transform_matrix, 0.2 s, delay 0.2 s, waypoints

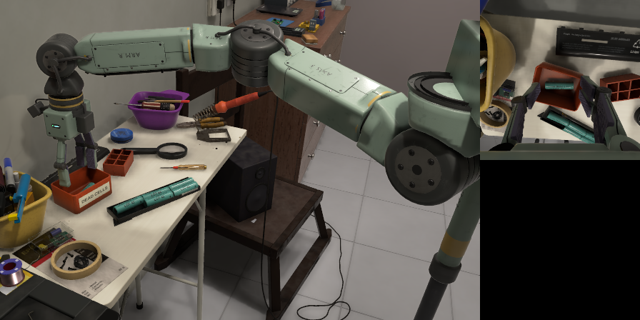R 881 -123 70, 0 0 -100, -6 -100 0, 70. Camera 407 605 586, 15 -85 -50, -98 -20 6
matrix: 0.998 -0.056 -0.002 0.881 -0.056 -0.998 0.005 -0.123 -0.002 -0.004 -1.000 0.070; gripper: 0.070

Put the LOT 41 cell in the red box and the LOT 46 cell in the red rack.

matrix: 0.977 -0.215 0.004 0.863 -0.215 -0.976 0.032 -0.133 -0.003 -0.032 -0.999 0.081; gripper: 0.028
